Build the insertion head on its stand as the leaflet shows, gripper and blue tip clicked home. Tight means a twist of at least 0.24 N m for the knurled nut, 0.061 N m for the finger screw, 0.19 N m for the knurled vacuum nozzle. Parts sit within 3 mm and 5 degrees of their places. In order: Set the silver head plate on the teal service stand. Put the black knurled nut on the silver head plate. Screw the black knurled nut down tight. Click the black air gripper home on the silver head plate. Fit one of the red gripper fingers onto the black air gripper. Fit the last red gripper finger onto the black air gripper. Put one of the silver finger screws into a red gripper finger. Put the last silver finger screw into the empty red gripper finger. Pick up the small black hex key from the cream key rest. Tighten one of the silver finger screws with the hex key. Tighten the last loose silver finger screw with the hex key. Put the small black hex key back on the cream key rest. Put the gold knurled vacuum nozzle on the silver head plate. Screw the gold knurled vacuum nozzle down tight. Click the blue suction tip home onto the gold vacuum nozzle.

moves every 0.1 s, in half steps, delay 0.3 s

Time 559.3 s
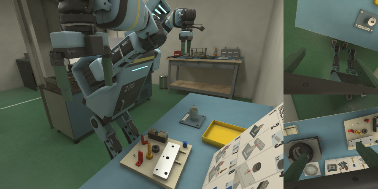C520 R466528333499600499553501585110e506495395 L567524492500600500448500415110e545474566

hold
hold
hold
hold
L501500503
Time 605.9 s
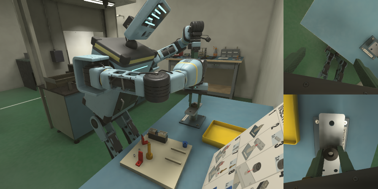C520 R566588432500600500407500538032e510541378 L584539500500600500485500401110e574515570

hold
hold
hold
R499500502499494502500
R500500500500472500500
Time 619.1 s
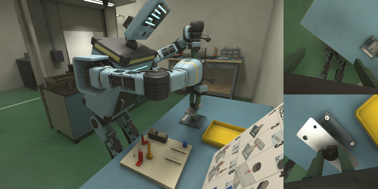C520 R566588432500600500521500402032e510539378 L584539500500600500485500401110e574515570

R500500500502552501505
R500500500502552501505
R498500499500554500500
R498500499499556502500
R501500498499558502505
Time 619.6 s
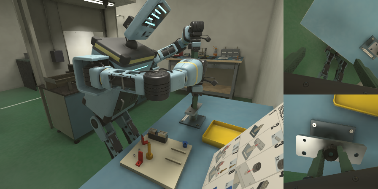C520 R566588432500600500470500405030e510540378 L584539500500600500485500401110e574515570

R501500498500554500500
R500500500500534500500
R500500500500512500505
hold
hold
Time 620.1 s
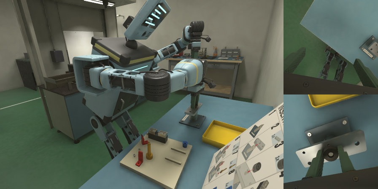C520 R566588432500600500429500429032e510540378 L584539500500600500485500401110e574515570

hold
R500500500500500500505
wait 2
R500500500500518500500
R500500500500536500500
R500500500500542500500
R500500500500538500500
R500500500500524500505
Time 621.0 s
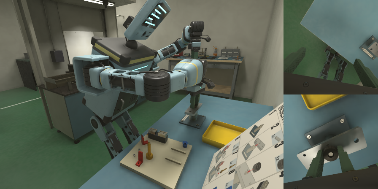C520 R566588432500600500422500438032e510540378 L584539500500600500485500401110e574515570

R500500500500508500505
hold
hold
hold
hold
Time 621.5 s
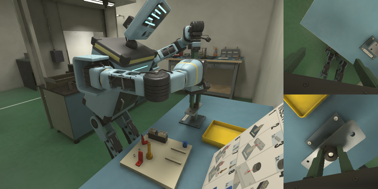C520 R566588432500600500410500456029e510540378 L584539500500600500485500401110e574515570

R500500500500502500518
hold
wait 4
R500470500
R495442497500498500500
R475432480500492500500
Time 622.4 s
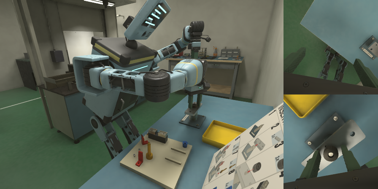C520 R566588432500600500410500457047e510540378 L584539500500600500485500401110e574515570

R451442461500484500500
R434468444500480500500
R423496435500476500500
R419512433499474502500
R419512433499474502500
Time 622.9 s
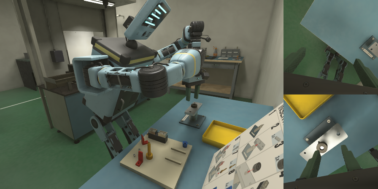C520 R556574424501600500415501448047e504534369 L584539500500600500485500401110e574515570

R418512434501474503500e418508434
R418512434502476501500
R419512433500476500500
R419512433499474502500
R422516436499476502500
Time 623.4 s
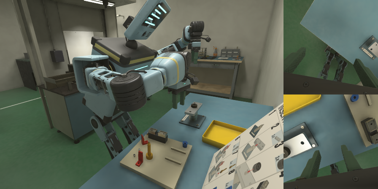C520 R534577406501600500430501429047e482537350 L584539500500600500485500401110e574515570

R428522440499478502500
R443538451499482502500
R461554467500488500500
R480558483502494501500
R492552493
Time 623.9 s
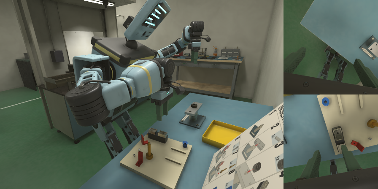C520 R515583389500600500446500416047e456541340 L584539500500600500485500401110e574515570

R498530499
hold
R500500500498500499500
hold
hold
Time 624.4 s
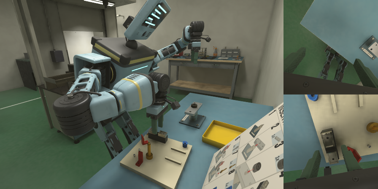C520 R512593387500600501449501414047e451546339 L584539500500600500485500401110e574515570

R502516501e500500500
R502530501
R500534500
R500530500
R500528500
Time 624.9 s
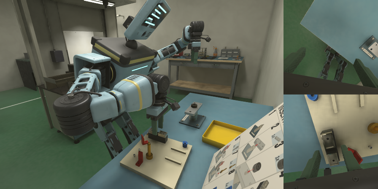C520 R512597387500600500449500414047e451546340 L584539500500600500485500401110e574515570

R500526500
R500516500
hold
hold
hold
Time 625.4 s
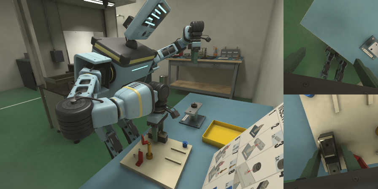C520 R512604387500600500449500414047e450550340 L584539500500600500485500401110e574515570

R500500500500500500460
R500500500500500500460
R500500500500500500460
R500500500500500500470
hold
hold
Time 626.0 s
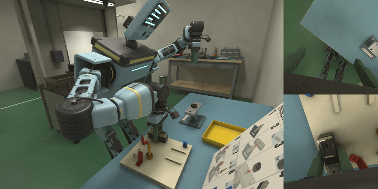C520 R512604387500600500449500414030e450550340 L584539500500600500485500401110e574515570

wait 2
R502468501
R506436506
R524422522
R543424540e573466511
R562440556502502501500e594470522
R575462566500504500500e607480536
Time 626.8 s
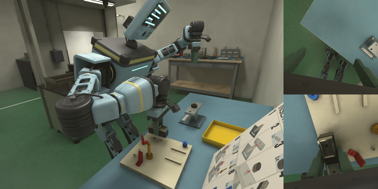C520 R514593389501600500449500414030e454546340 L584539500500600500485500401110e574515570

R579472571500504500500
R578474573
R578474573500502500500
R579474571
R577474570501504498500e579474566
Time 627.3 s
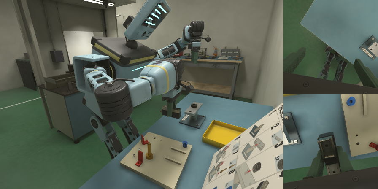C520 R533582407499600500447500415030e482540350 L584539500500600500485500401110e574514570

R577474570e569454567
R579474571499502497500e565454574
R579474571499502497500e563468582
R577476570501504498500
R576482567
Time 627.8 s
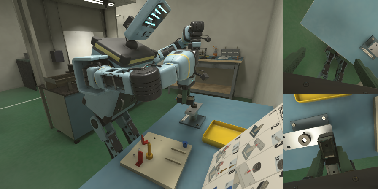C520 R555575426499600500445500417030e504531369 L584539500500600500485500401110e574515570

R565504555501502498500
R549532543
R529550522
R512552507
R503532499
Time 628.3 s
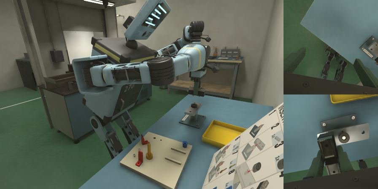C520 R573575443499600500443500418030e516530391 L584539500500600500485500401110e574515570

R498510499
hold
hold
R501504498500502500500
R501510498
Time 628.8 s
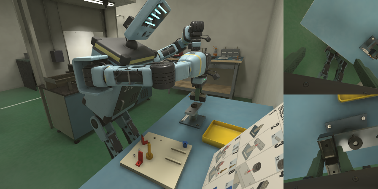C520 R574582444500600500443500418030e517533392 L584539500500600500485500401110e574515570

R500510500
R500508500
R500506500
R500506500
R500506500
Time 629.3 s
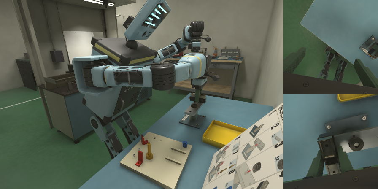C520 R575584444500600500442500419030e517535392 L584539500500600500485500401110e574515570

R500506500
hold
hold
hold
R500506500
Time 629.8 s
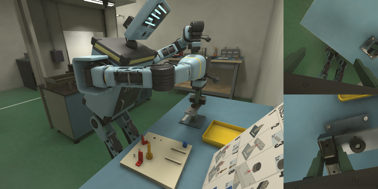C520 R575586444500600501442500419030e517536392 L584539500500600500485500401110e574515570

R500516500
R500520500
R500524500
hold
hold
R501516498
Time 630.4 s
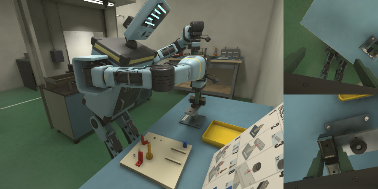C520 R574587444501600500442501419030e517536392 L583539500500600500485500401110e574515570

R501508498
R501502498
R500494500
hold
hold
hold
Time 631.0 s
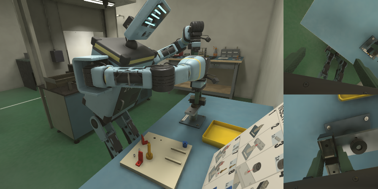C520 R574587444501600500442500419030e517536392 L584539500500600500485500401110e574515570

R500494500502500501515
hold
hold
R500502500
hold
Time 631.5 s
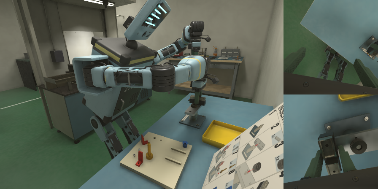C520 R575586444501600500442501419045e517536392 L584539500500600500485500401110e574515570

hold
hold
R500470500
R497438498
R486418489500494500500
R471420475500488500497
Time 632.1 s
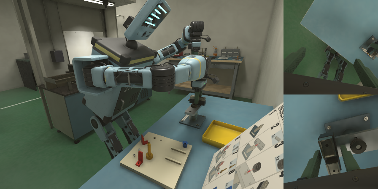C520 R574586444500600501442500419045e517535392 L584539500500600500485500401110e574515570

R450448456500482500500
R428484440499476502500
R419506433499472502500
R418512434500470500500
R418514434500470500500
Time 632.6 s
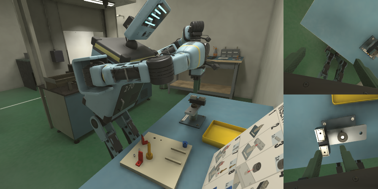C520 R566568437500600500451500413042e511527380 L584539500500600500485500401110e574515570

R418516434499470502497
R418516432499470502500
R418516432501472503500
R416516433501472503500
R416516433499470502500
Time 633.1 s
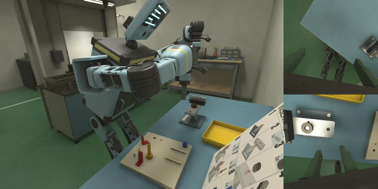C520 R544571419501600500477500403039e493532358 L584539500500600500485500401110e574515570

R418516434500470500500
R418514434500472500497e394508455
R418514434499472502500e390506462
R419514433499470502500e385508470
R420518435501472503500e380508479
